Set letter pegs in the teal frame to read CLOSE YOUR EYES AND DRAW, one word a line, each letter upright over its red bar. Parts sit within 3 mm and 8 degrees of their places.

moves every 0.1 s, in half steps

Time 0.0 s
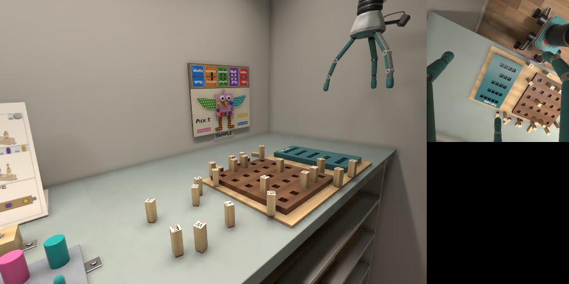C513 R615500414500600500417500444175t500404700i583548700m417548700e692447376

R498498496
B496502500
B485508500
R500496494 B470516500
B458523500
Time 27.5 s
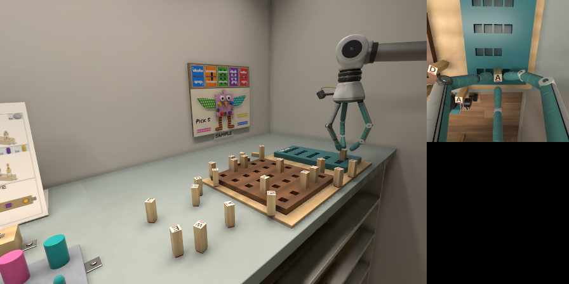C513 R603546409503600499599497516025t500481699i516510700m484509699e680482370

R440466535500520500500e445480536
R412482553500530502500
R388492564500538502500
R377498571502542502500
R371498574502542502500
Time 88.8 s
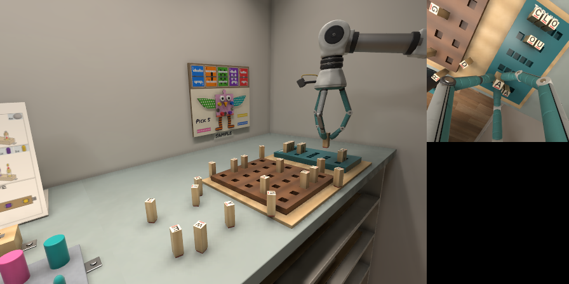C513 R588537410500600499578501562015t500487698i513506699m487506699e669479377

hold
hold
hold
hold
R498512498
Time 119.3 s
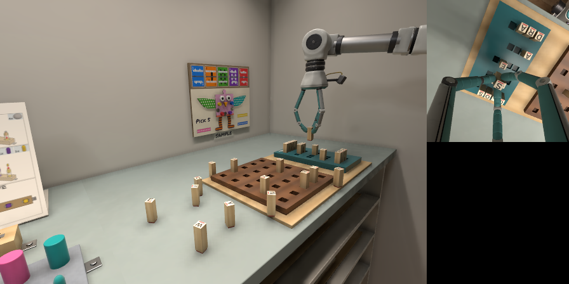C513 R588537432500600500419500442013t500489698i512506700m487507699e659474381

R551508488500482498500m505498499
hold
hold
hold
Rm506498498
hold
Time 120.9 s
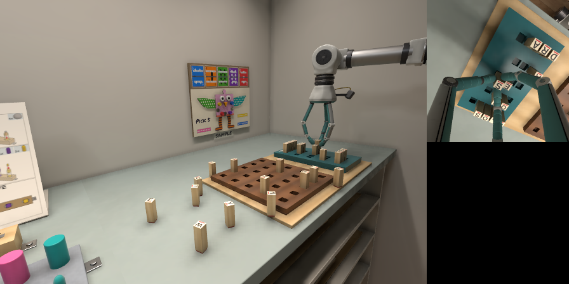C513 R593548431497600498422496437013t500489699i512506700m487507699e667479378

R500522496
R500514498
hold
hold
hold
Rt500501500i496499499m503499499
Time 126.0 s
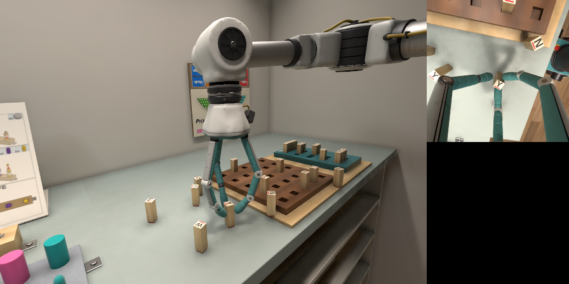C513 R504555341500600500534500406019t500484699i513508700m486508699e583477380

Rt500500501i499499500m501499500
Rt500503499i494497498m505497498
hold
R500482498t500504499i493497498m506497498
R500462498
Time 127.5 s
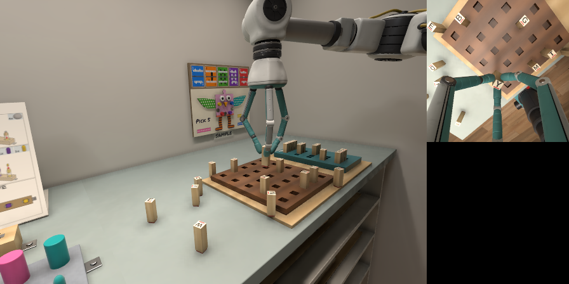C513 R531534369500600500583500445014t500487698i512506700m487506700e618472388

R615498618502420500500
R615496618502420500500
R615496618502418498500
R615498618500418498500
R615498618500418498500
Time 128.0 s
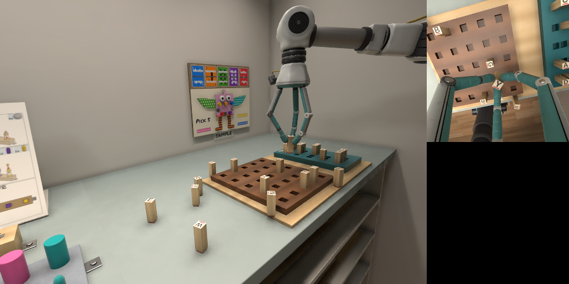C513 R552534391500600500600500492014t500487698i512506700m487506700e642475386

R615500620500420500500t500501500
R615504618502420500500m507498498e580508476
R615510616502420500500
R600512599502430500500i494499498
R578514576502446500500
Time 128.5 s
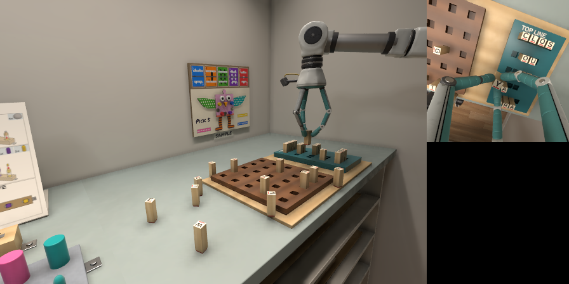C513 R578536418500600499587501550014t500487699i512505700m487506700e658477382

R548510549502464500500
hold
hold
hold
hold
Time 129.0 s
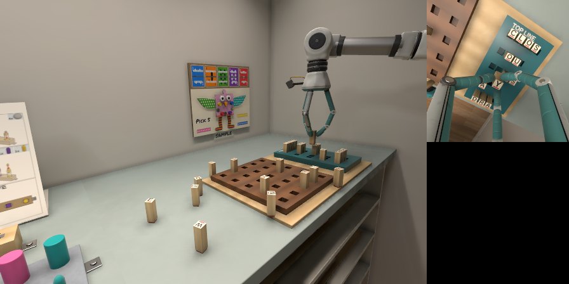C513 R584537424500600500578500563014t500487699i512506699m487506700e661478381

R500502500500502496500
R502512502498504494500
R502534502
R500550500
R500552498500502500500
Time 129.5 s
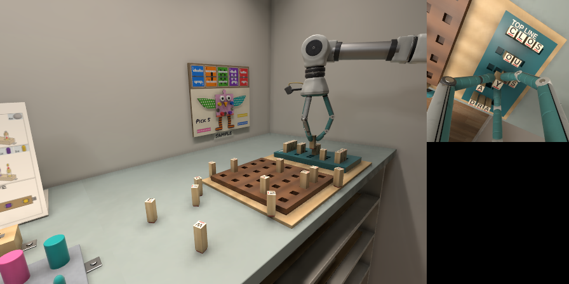C513 R585543425502600499579499562014t500487699i512506699m487506700e660479381

R500542496
R500528498
R500522496
R500522498
R500524496
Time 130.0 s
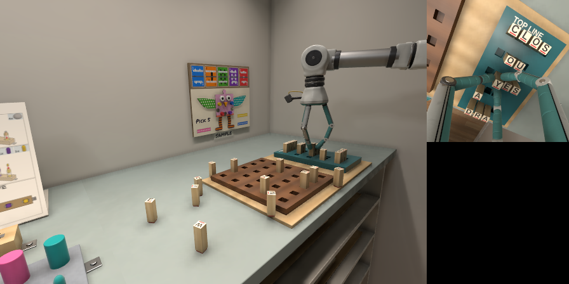C513 R585550425502600499579499561014t500487699i512506699m487506700e660482381

R500518496
hold
hold
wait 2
R500498498t500501500i497500499m504499499
Rt500499500i500500501m500500501
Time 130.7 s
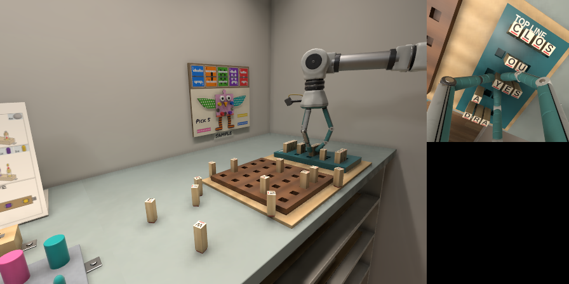C513 R585552425502600499579499561015t500487699i512506699m487506700e661483381

Ri501500500m499501500
Rt500498500i501501500m499501500
Rt500497500i502501499m498501499
Rt500497500i502502500m498502500
Ri503502500m498502500
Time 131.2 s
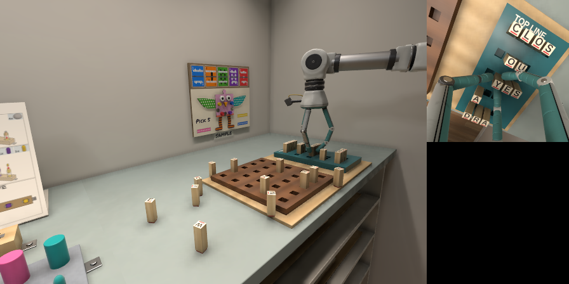C513 R585552425502600499579499561020t500484699i514507699m485508700e661483381

Rt500498500i503502500
R500492496i502502500
R500474496
R496454496t500499501
R487442491500502500500
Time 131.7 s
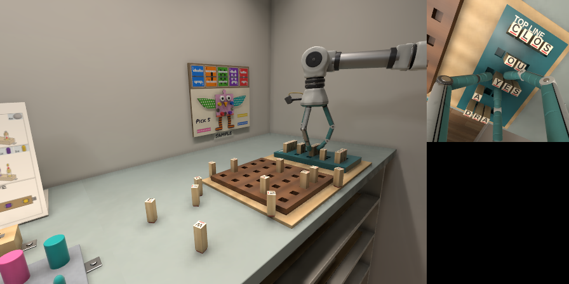C513 R585549425502600499579499561025t500481699i517509700m483509700e661482381

R470444478500506500500
R437458457500512500500e465480513
R405476435500518500500
R378490419500524500500
R363496410500528500500
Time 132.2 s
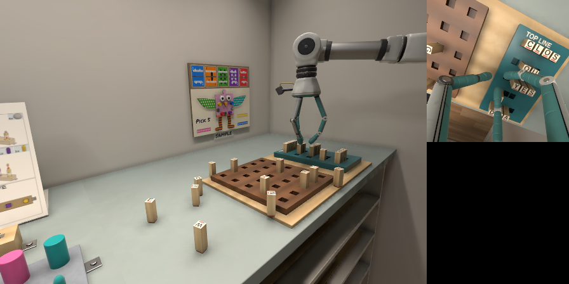C513 R572542417501600499584499554026t500481700i517509700m483509700e652478384

R359498404502530500500
R356498402502530500500
R356498402500528500500
R357498404500528502500e378494511
R357498404500528502500
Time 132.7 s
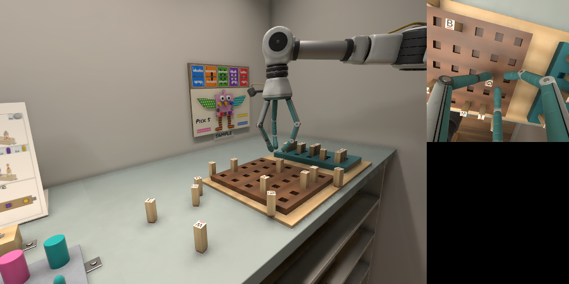C513 R543542398502600499593499536026t500481700i517509700m483509700e629478389

R359496404500528502500
R359498404500528502500
R357498404500530502500
R357498404502530502500
R357498404502530502500
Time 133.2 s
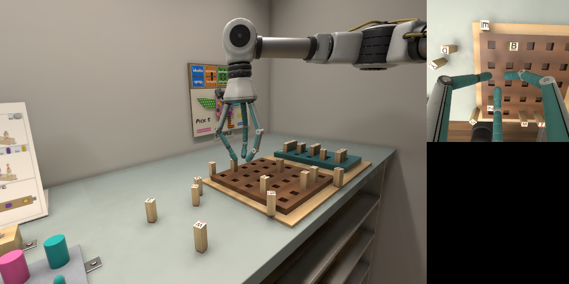C513 R514542380501600499599499516026t500481700i517509700m483509700e601476386

R359498404502528502500
R359498404502528502500
R359500404500528502500
R359502404502528502500
R359508404502528502500
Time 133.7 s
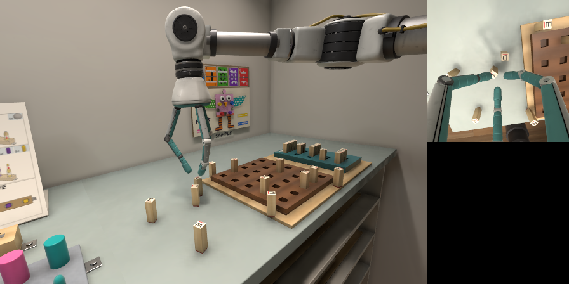C513 R485542361501600499600499496026t500481700i517509700m483509700e572476374

R365512408502528502500
R388514424502522502500
R420512444500516502500
R455506467
R481502483500504502500
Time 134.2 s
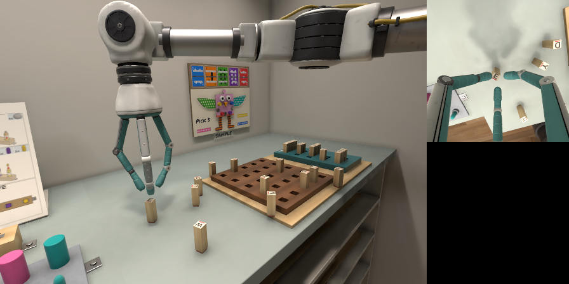C513 R463545347501600500598499482026t500481700i517509700m483509700e552477358

hold
hold
hold
hold
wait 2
R502498500
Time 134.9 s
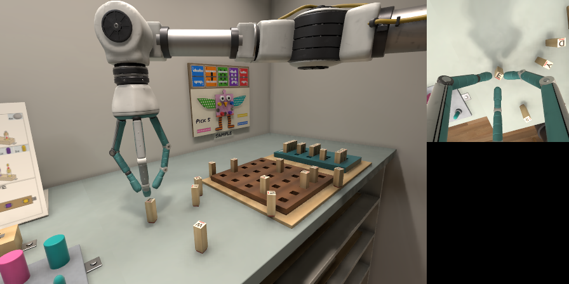C513 R462545347500600500598500481026t500481700i517509700m483509700e551477357

hold
hold
hold
R500504496
R500530496500502500500
R500556498
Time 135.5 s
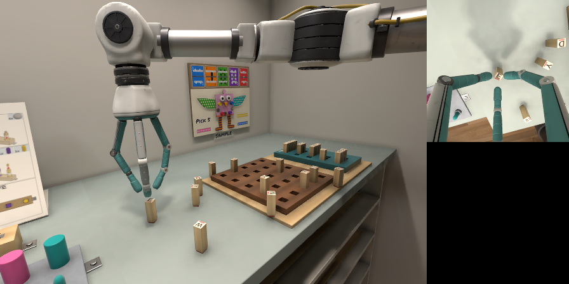C513 R463545347500600500598500481026t500481700i517509700m483509700e551478357

R500562498
R500550498t500504500i497499500m503499500
R500526498t500506500i495498500m505498500
Rt500506500
Rt500502499i498499499m502499499
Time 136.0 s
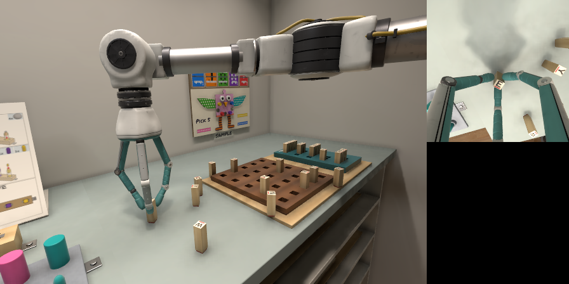C513 R463555347500600500598500480017t500486700i514508700m486508700e551482358

Rt500504498i495497498m506497498
Rt500501500i497498500m503498500
R500494496
R502476496t500501500i496499499m504498499
R502452498t500503498i495498497m506498497
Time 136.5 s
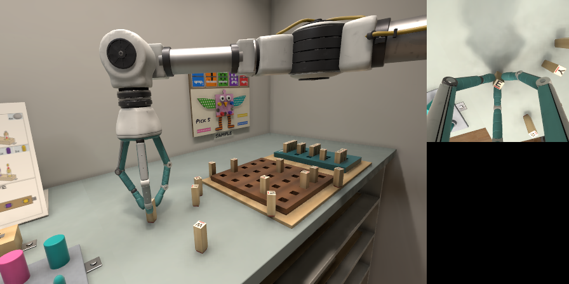C513 R463555347500600500598500480015t500487700i513507700m487507700e551482358

R510418503500498500500t500502499i496499498m504499498
R525394512500496500500m504499498
R557396534500488500500i495498499m505498499
R590416555500482500500m505498498
R618450573500474500500t500502499
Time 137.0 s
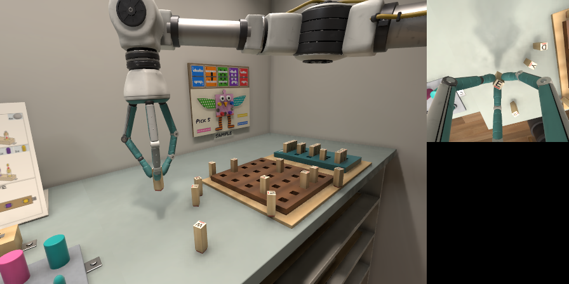C513 R469537351500600500599500485014t500488699i513507699m487506699e558473364

R632474582500472500500
R639490584500470498500
R639496584500470498500
R639500584500470498500
R637500584500470498500
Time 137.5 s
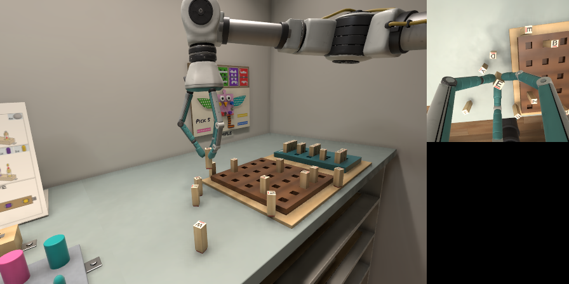C513 R497534369499600500600501506014t500488699i513507699m487506699e585473381

R637498584500470498500e636502544
R637498584500470498500
R639496584500472498500
R638498582500472498500
R639498584500470498500
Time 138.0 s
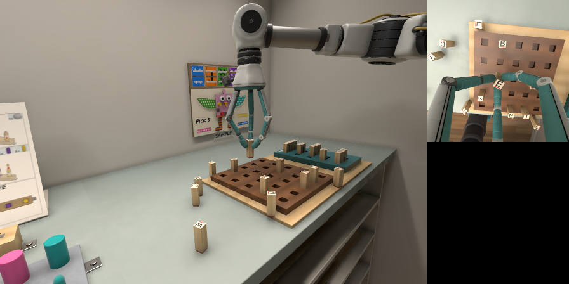C513 R522534385499600500597501524014t500488699i513507699m487506699e614474388

R637498584500470498500
R637498584500470498500
R637498584500470498500
R637498584500470500500
R637500584500470500500
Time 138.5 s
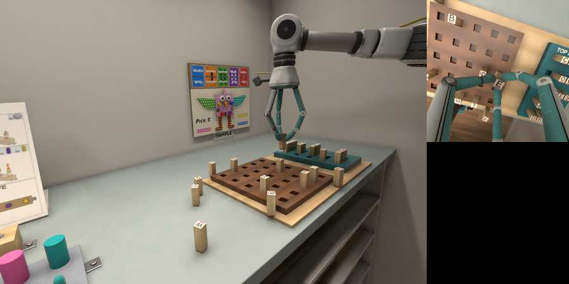C513 R553535404500600500589500546014t500488699i513506699m487506699e639476387

R637504584502472500500e608506474
R632510580502472498500
R609512566502476498500
R582512548500482498500
R546508527
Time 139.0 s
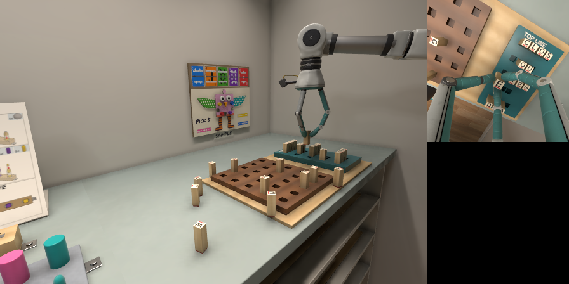C513 R578537419500600500579500561014t500488699i513507699m487506699e657478382

hold
R506498502
hold
R500498498502500500500
Ri494499498m504499499
